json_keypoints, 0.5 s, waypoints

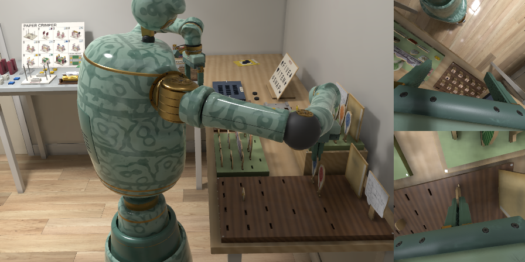R 516 -295 100, 0 0 -100, 91 -42 0, 3. L 320 222 220, 0 0 -100, 0 100 0, 110. Base. Camera -249 -1078 748, 36 81 -47, 91 -42 -2
{"right": {"points": [516.0, -294.8, 219.6, 505.8, -289.8, 99.6, 526.4, -299.3, 99.6]}, "left": {"points": [319.7, 221.7, 340.4, 319.6, 286.7, 220.4, 319.6, 156.7, 220.4]}, "base": [0.0, 0.0, 0.000]}

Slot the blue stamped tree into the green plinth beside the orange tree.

{"right": {"points": [507.9, -284.8, 289.5, 498.8, -280.4, 169.5, 517.4, -289.0, 169.6]}, "left": {"points": [319.5, 221.7, 340.5, 319.5, 286.7, 220.5, 319.5, 156.7, 220.5]}, "base": [-0.1, 0.1, 0.000]}
